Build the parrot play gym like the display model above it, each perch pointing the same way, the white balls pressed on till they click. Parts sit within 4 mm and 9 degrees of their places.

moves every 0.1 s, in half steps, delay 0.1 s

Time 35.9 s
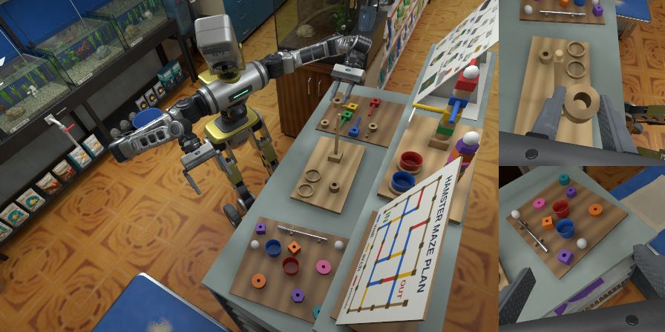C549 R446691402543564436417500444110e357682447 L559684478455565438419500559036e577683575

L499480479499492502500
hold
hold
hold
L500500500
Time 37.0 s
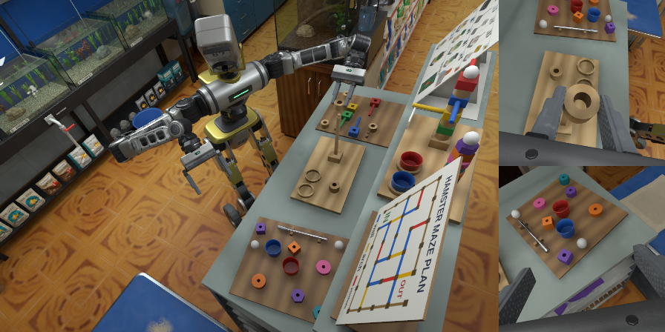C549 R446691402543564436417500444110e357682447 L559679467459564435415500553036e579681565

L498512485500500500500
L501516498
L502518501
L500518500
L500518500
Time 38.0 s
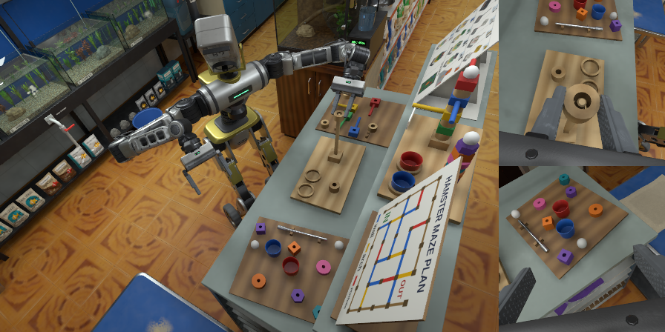C549 R446691402543564436417500444110e357682447 L558687462460565435415500552036e579683563

hold
L500526500
L500554500
L501572502
L501578502
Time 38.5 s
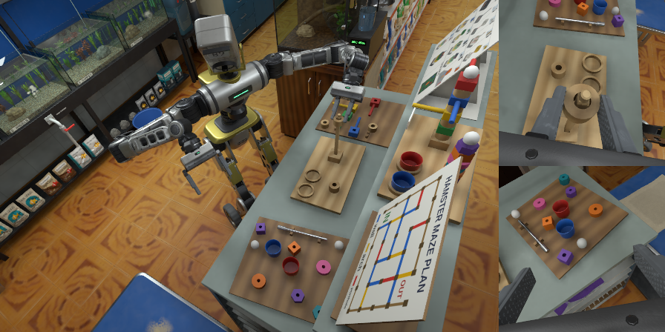C549 R446691402543564436417500444110e357682447 L558695462460565435415500553036e579685564

L502582501
L502584501e497516518
L500584500
L500582500
L500584500
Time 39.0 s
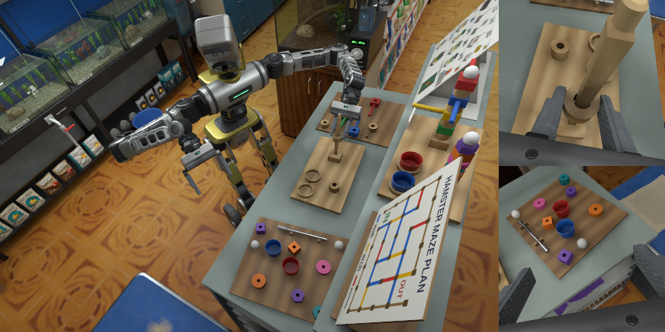C549 R446691402543564436417500444110e357682447 L558717463460564435415500553036e578691569

L502580501
L502568501
L500552500
L500530500
hold
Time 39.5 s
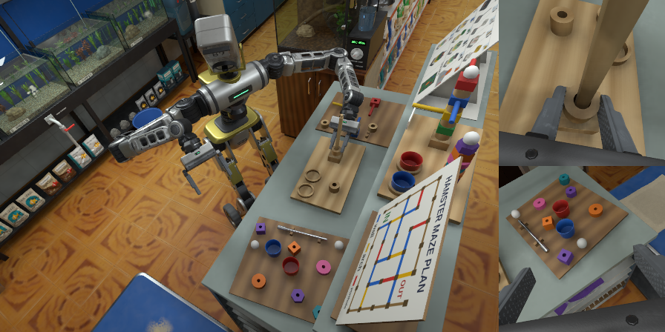C549 R446691402543564436417500444110e357682447 L558735463460565435415500553036e578696570

hold
hold
L499500502
L498500501500500500518
hold
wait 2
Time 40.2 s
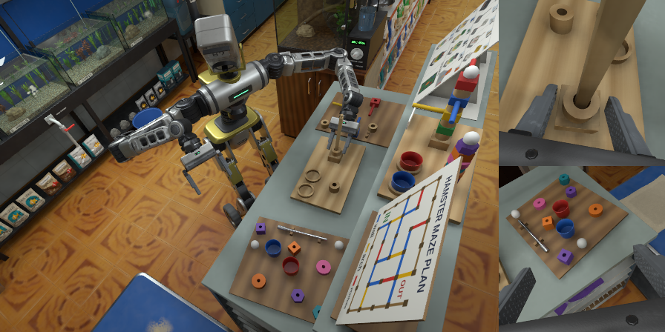C549 R446691402543564436417500444110e357682447 L558735463460564435415500553054e578697570

L501496502
L510482517
L521468532500498500500
L527458540500488500500
L527458540502478501500
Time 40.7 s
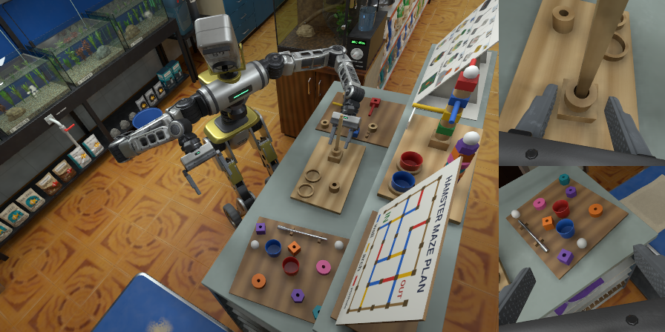C549 R446691402543564436417500444110e357682447 L561730467461564434414500551054e577695574

L521466530502470501500
L514478518499466502500
L510484511499464502500
L510486511501462502500
L511486513502462501500
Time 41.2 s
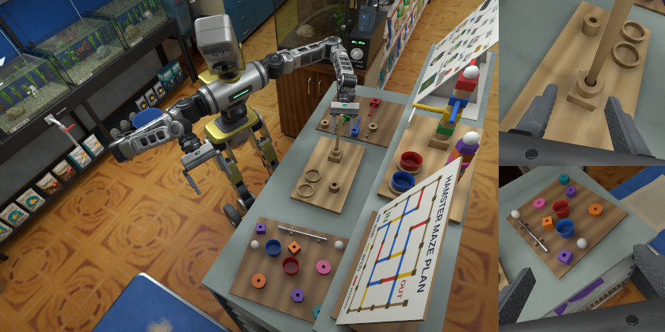C549 R446691402543564436417500444110e357682447 L566723474481565426403499524054e574690586

L511486513502464501500
L511486513501464502500
L511488515501462502500
L511490515499462502500
L512494516499462502500
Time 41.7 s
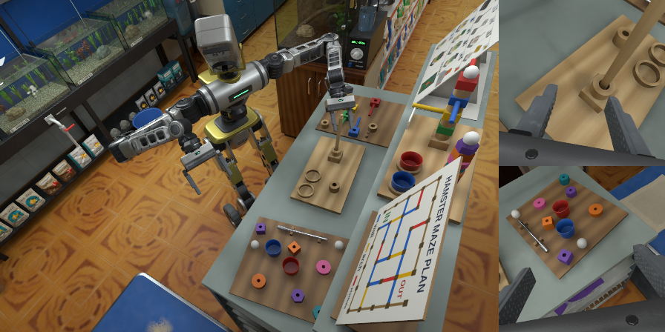C549 R446691402543564436417500444110e357682447 L568719478507566425401498489054e572688590

L512496518501462502500
L512498518501462502500
L510498517501462502500
L510502517502462501500
L510502519500462500500
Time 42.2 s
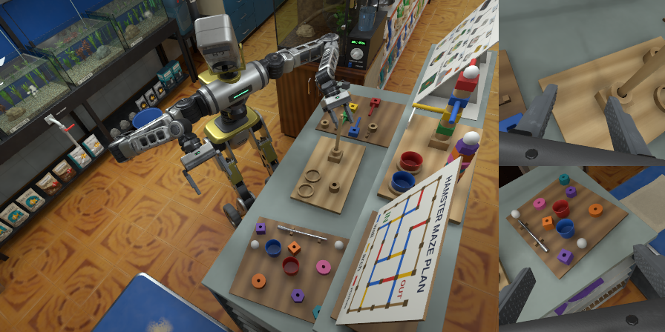C549 R446691402543564436417500444110e357682447 L571719482531566432410497456054e573688590

L511504521499464502500
L511508521501464502500
L511510521501462502500e512502470
L509510521502462501500
L509510523500462500500
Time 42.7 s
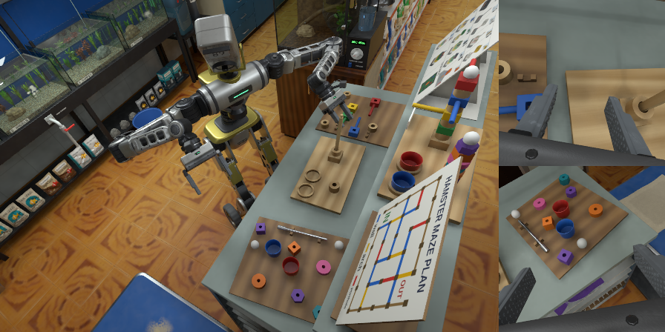C549 R446691402543564436417500444110e357682447 L574720488552567447431496428054e575689584

L509512523502464501500
L509512523501464502500
L509512523501462502500
L508512525502462501500
L506512524502464501500
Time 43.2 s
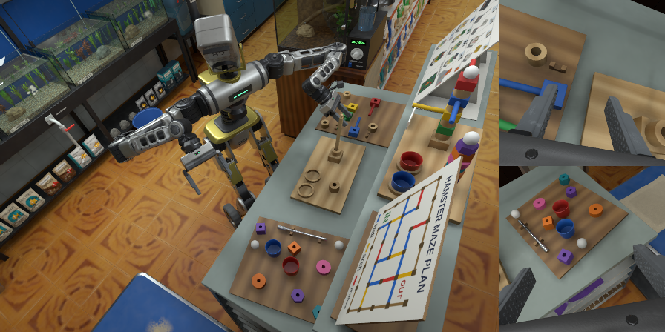C549 R446691402543564436417500444110e357682447 L576723494566568468460496409054e578692574

L506512524501464502500
L506512524501462502500e503504464
L506512524502462501500e506484469
L504510524502464501500e507458473
Re500500500 L504510524499464502500e503442472
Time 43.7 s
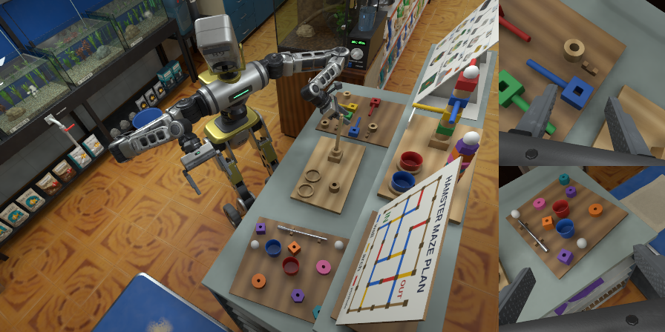C549 R446691402543564436417500444110e357683447 L578726501572569493493497400054e579692565

Re500502500 L506510524499462502500e501442473
L504510526501462502500e498450475
L504510526502462501500e497462472
L504510526502462501500e497468479
L502512525501462502500e497472481
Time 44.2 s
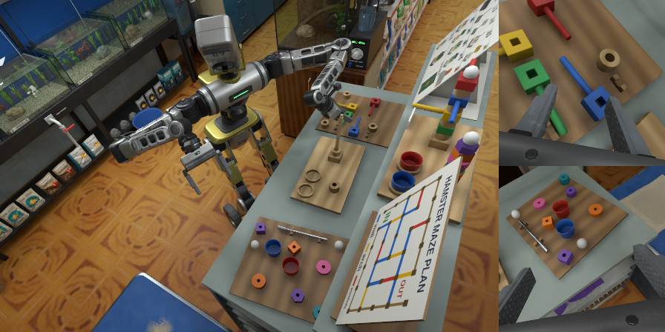C549 R446691402543564436417500444110e357683447 L579729507570569518528497404054e579679558

L502512525499462502500e496478484
L500510523500464500500e496484483
L500512523501464502500e497490487
L500510523501464502500e498492491
L500510523501462502500e499494496
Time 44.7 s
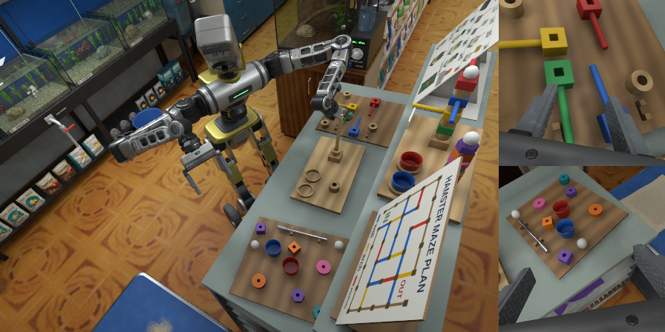C549 R446691402543564436417500444110e357682447 L579732514558570541559499419054e578673554

L500510523500462500500e499498496
L499510520500466500500e499500496
L500510516501472502500
L499508512501480502500
L500504506500488500500
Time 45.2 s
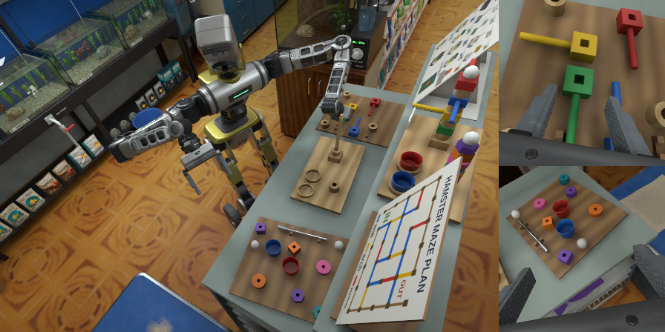C549 R446691402543564436417500444110e357683447 L579735519542570557581500441054e578673553

L499500502
hold
hold
L508512510
L513526520
L518534527
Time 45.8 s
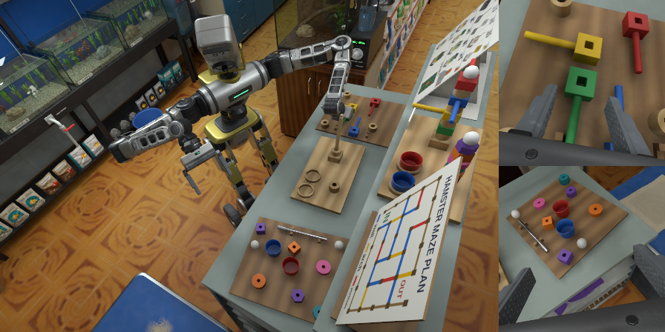C549 R446691402543564436417500444110e357683447 L580736520540570558583500444054e578674553

L520534526499502502500
L517530523
L513524520
L507514512
hold
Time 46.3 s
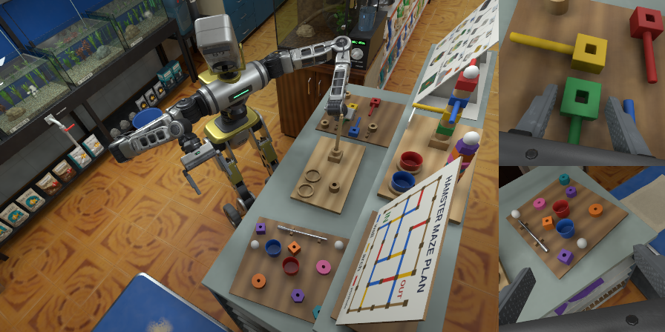C549 R446691402543564436417500444110e357683447 L584744527540571558582500443054e579678560

hold
L500500500500500500460
L500500500500500500460
L500500500500500500460
L500500500500500500490
